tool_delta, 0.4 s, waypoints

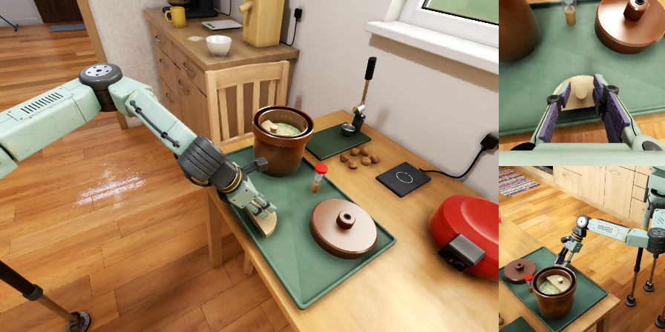R 63 507 413, 55 80 24, 40 0 -92, 39. Camera 569, 4 67 74, 100 -6 0

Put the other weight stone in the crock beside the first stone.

R497500505500500500474
